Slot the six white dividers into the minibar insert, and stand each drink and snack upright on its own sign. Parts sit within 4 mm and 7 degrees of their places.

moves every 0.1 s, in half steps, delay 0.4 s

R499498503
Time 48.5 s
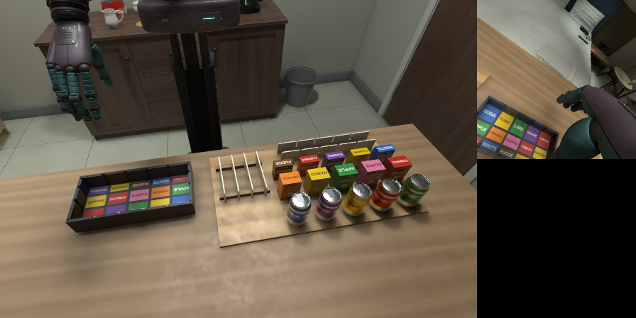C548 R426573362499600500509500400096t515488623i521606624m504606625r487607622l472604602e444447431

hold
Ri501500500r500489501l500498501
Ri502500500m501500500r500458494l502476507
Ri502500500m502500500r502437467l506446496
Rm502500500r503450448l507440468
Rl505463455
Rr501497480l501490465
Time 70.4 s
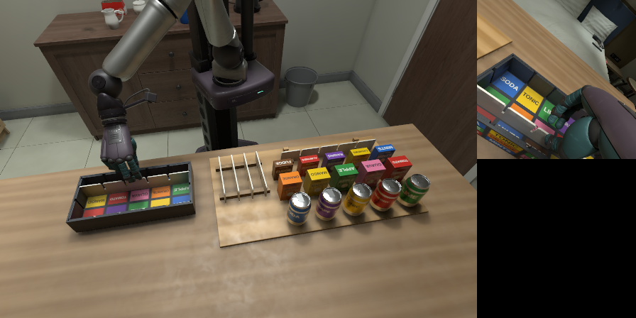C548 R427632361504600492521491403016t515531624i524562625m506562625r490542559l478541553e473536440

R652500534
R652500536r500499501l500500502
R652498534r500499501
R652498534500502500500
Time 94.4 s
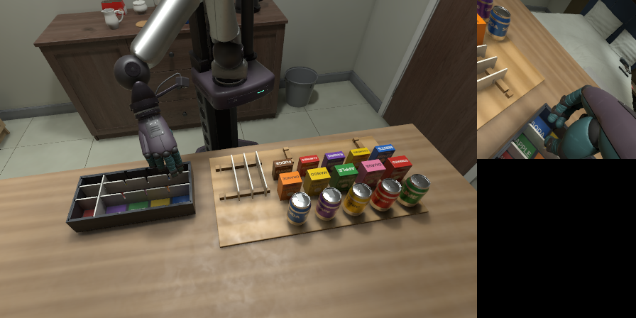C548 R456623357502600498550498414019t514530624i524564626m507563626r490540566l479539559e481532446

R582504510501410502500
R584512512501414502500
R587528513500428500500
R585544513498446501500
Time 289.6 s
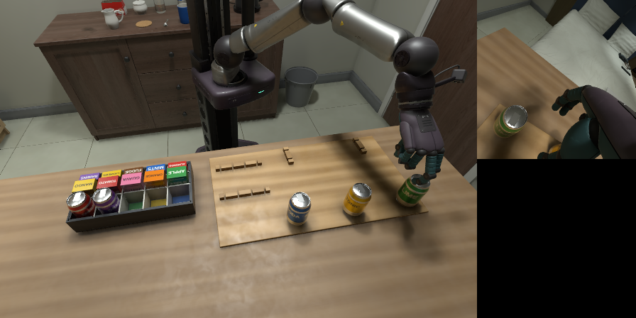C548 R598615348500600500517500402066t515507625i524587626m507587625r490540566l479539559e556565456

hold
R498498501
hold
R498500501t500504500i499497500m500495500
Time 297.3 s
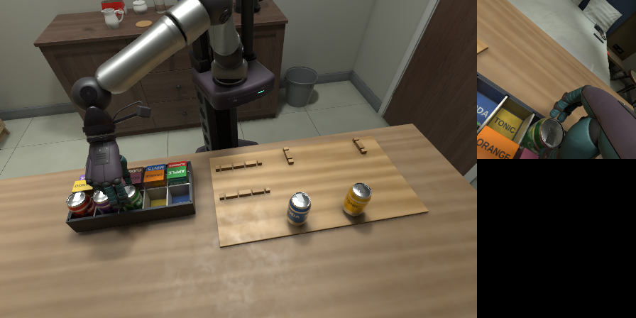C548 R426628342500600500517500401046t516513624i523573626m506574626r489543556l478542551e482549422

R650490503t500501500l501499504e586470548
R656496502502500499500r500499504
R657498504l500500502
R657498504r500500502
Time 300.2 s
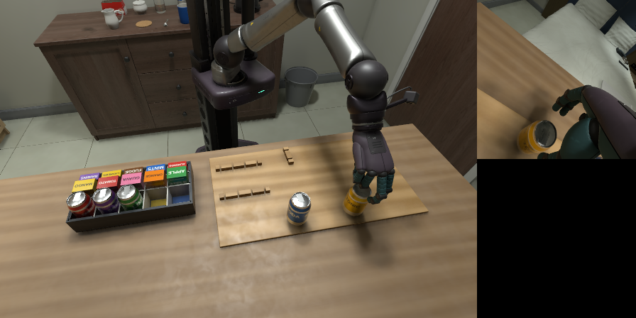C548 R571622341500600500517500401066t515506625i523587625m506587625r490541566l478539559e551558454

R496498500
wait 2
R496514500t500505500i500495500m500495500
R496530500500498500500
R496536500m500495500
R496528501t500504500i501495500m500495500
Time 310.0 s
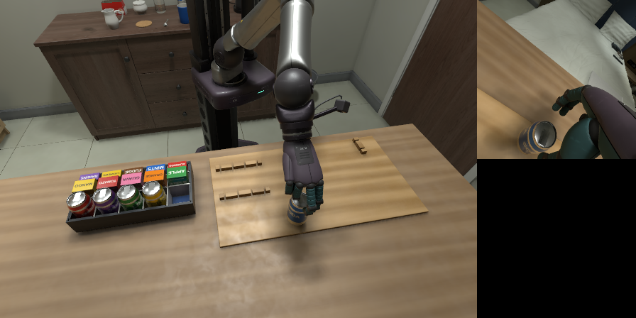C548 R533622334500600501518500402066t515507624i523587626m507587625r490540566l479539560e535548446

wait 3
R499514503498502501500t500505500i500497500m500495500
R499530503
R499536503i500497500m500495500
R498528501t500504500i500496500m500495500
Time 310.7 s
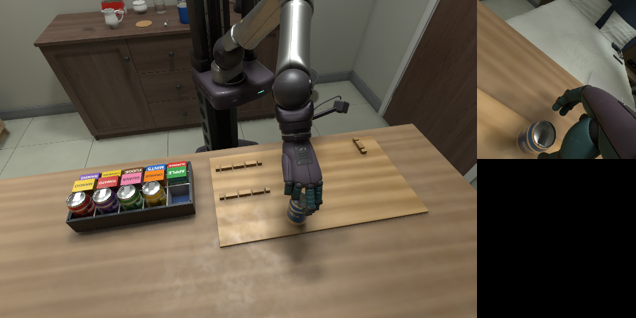C548 R533622334500600501518500402066t515507624i523587626m507587625r490540566l479539560e535548445

R496518501t500504500m500495500
Rt500504500i500496500m500495500
Rt500504500i500495500m500495500
Rt500499500i500495500m500495500
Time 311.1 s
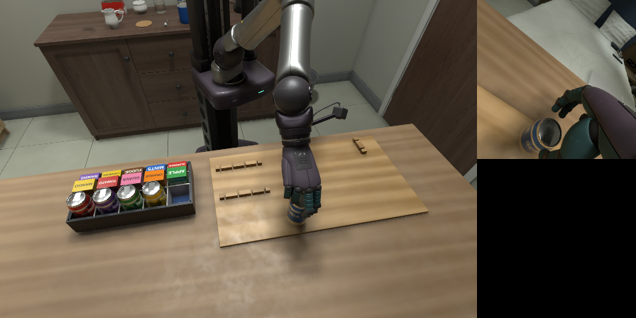C548 R533627334500600500517500401057t515511625i523584626m506582625r490540566l479539560e536549445

Ri500495500m500499500
Ri500494500
Rt500501500i500499500m500499500
Rt500510499i500496499m500494499r500500499l500500499
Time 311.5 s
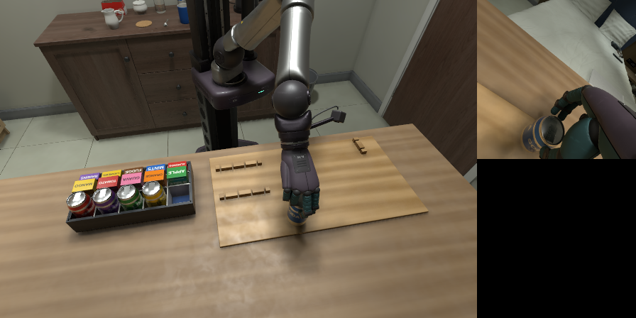C548 R533629334500600500517500401048t515515625i523578626m506577626r490540566l479539560e536549444

Rt501520497i499492498m500490497r500500497l500500498
Rt502525495i499488497m499488496l501500497
Rr500500497
Rt502524495i499487497m500487496r500500497l501501497
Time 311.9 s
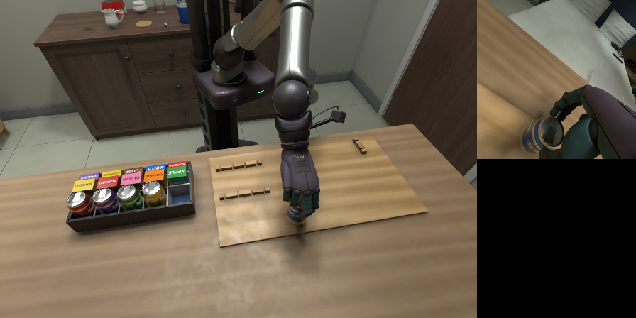C548 R533629334500600500517500401048t515512625i524575626m506575626r490540566l479539559e536549444

Ri499487498
Rr500500497l500500498
Rl500500498
R498496501r499500497l500500498
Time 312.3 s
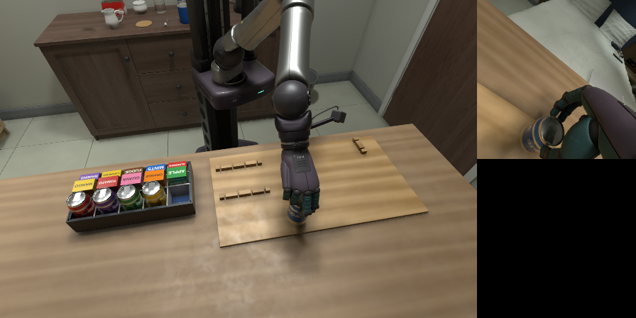C548 R533629334500600500517500401044t515515624i524574625m506574625r491540562l479539556e536549444

R498482501
R496464501r500501498l500501498
R484434504
R465416505e481476518
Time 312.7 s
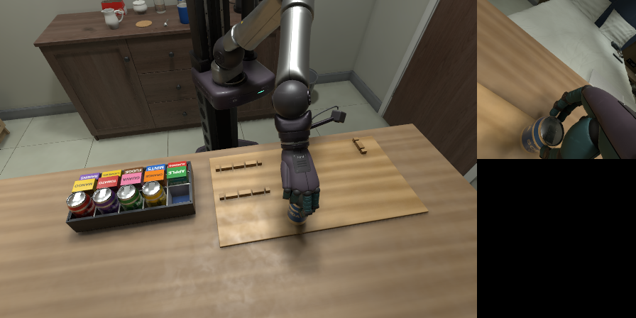C548 R533629334500600500517500401044t515515624i524574626m507574625r491540559l479539553e536549444

R429416511r499501499l500501499e467466515
R396432516e452462510
R370456520e441460504
R360478521m499488497r500502499l500501500e438466497
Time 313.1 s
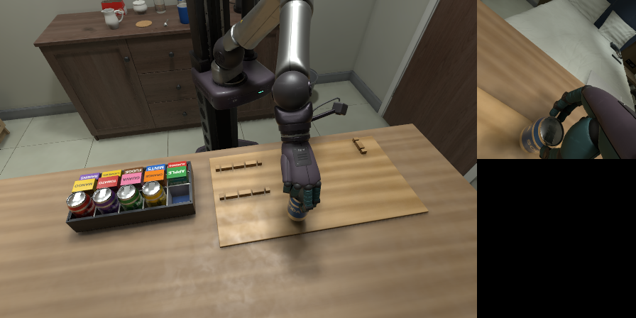C548 R532622335500600500517500401044t515515624i524574626m507573625r490541557l479540551e535548446

R358492522e439472492
R358498522e439476488
R356498523e438482486
R356498523e441486481
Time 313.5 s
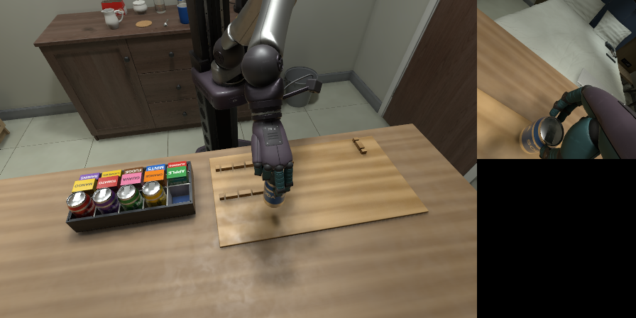C548 R514611337500600500517500401044t516515624i524574626m507573625r490542556l478541551e527541448

R356498523e442492478
R359500524e443496475
R371502521e447500474
R385504520e452504472
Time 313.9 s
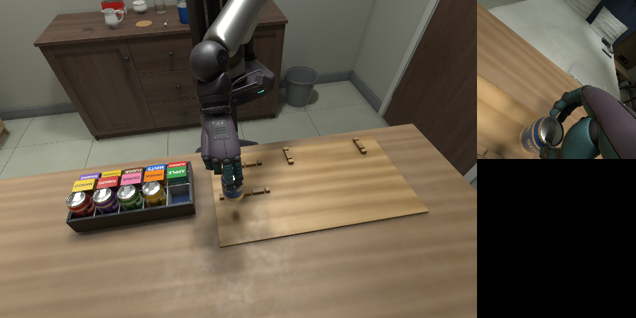C548 R489611341500600500517500401044t516515624i524574626m506573626r490543556l478542551e516537446

R417510514
R445514509
R473512507
R489506504
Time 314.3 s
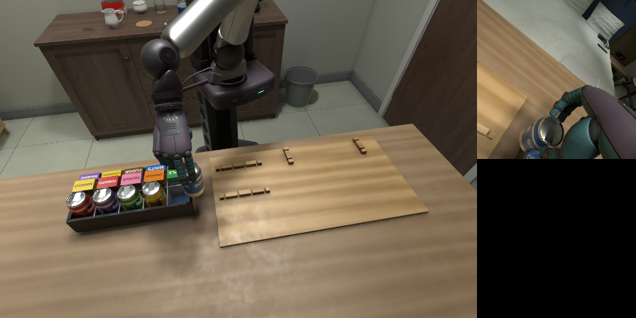C548 R465611345500600500517500401044t516515624i524574626m506573626r490543556l478542551e506536442

hold
hold
hold
hold
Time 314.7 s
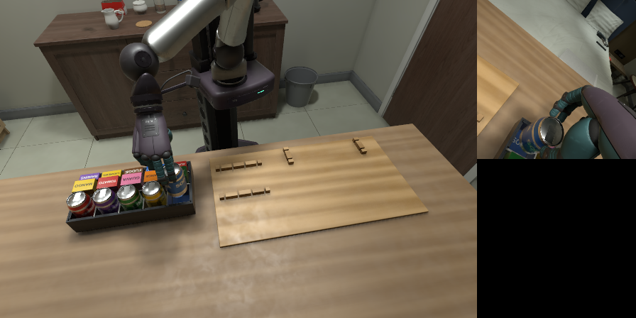C548 R455614347500600500517500401044t516515624i524574626m506573626r490543556l478542551e501537439

R501498502
hold
R503498501
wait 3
R497502503
R494510502497500499500
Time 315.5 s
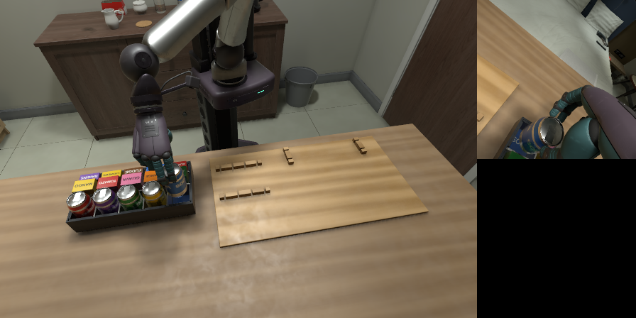C548 R456614347500600500517500401044t516515624i524574626m506573626r490543556l478542551e501537439

R494520502
R496528501
R499544503
R501554502
R499554503
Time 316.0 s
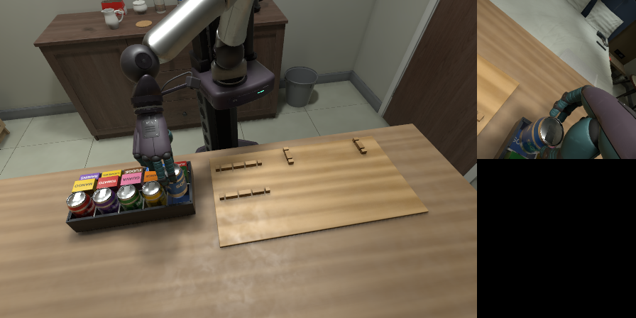C548 R455615347500600500517500401044t516515624i524574626m506573626r490543556l478542551e501537439

R499544503
R499530503
R501516502
R501506502
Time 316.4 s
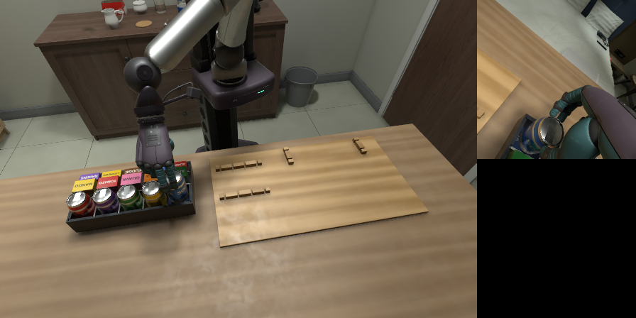C548 R455622347500600499517499401044t516515624i524574626m506573626r490543556l478542551e499538436

hold
hold
hold
Rt501518497i499490498m500491497
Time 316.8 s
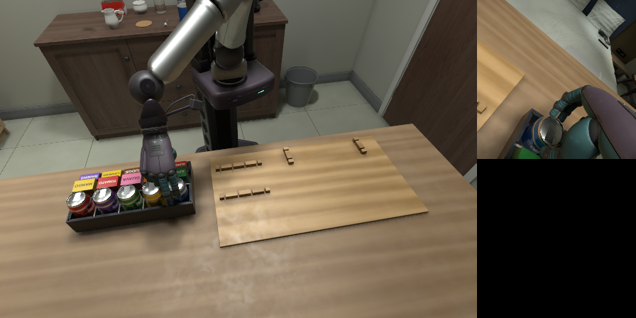C548 R455629347500600499517499401044t516515624i524574626m506573626r490543556l478542551e499539434

R499496503t500506499i499497499m500497499
R499482503t500499500i500501500m500501500e510500503
R499466503t500497500i500503500m500503500
R500442504t500495500i500505500m500505500
R493424509t500485500i500517500m500517500r500498504l501498503
R482416520t500484500i500520500m500521500l501497505
R469422536r500498507l500499503
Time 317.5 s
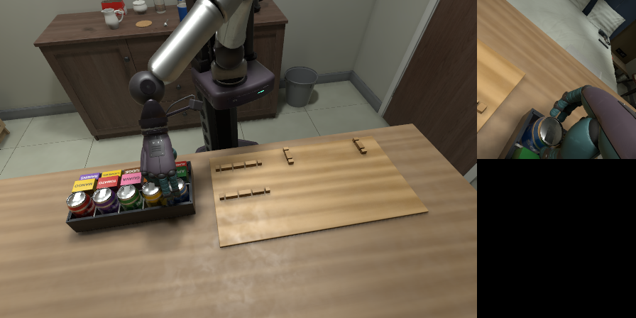C548 R455628347500600499517499401045t515514624i524575625m506574626r490543556l478542551e499539434

R455438550t500495500r500500504l500499505
R445452561r500500504
R439466568l501499504e481482527
R435474569r500500502
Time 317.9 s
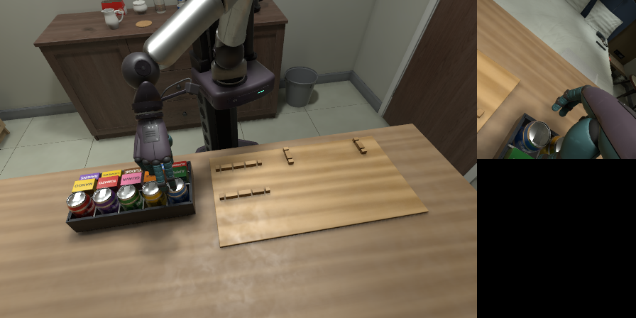C548 R454617348500600499517499401074t515501624i524591626m506590626r490541559l478540553e500537439

R437482568503498501500
R441482567r500499501
R451486556r500499501
R464488540
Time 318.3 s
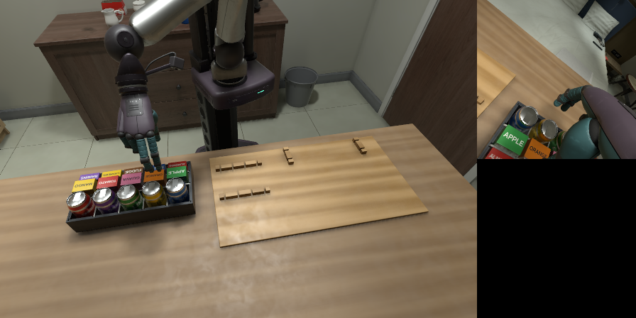C548 R445607357500600499517499401086t515496624i524597626m506597626r490541564l478539558e496532445

R479494523
hold
hold
hold
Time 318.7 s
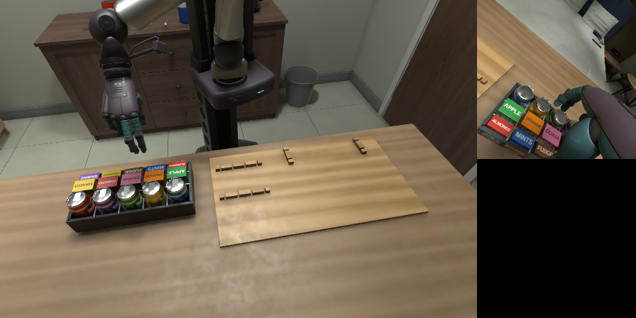C548 R435604369500600500517500402086t515496624i524597626m506597626r490540566l479539559e492530449

hold
hold
hold
hold
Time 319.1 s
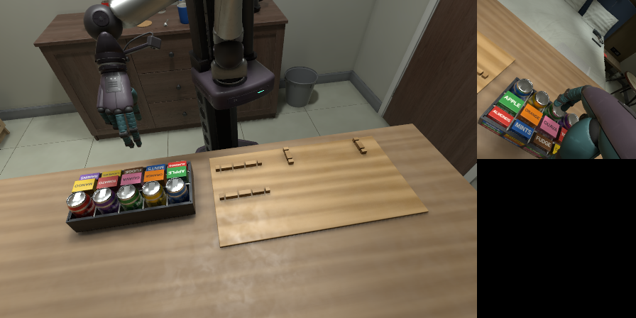C548 R432603372500600500518500402086t515496624i524597626m506597626r490540566l479539559e491529450

hold
hold
hold
hold
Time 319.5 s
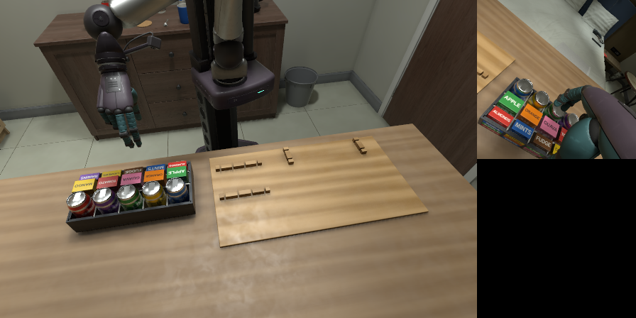C548 R432603372500600500518500402086t515496624i524597626m506597626r490540566l479539559e491529450

hold
hold
hold
hold
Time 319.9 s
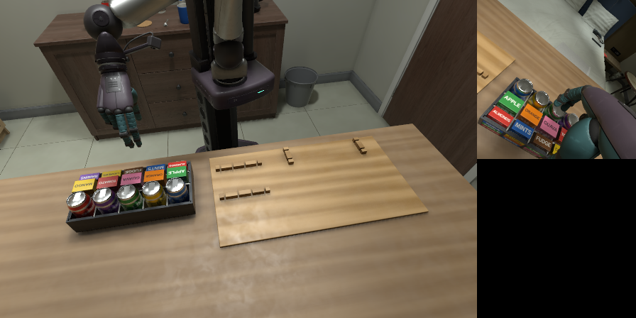C548 R432603372500600500518500402086t515496624i524597626m506597626r490540566l479539559e491529450

done
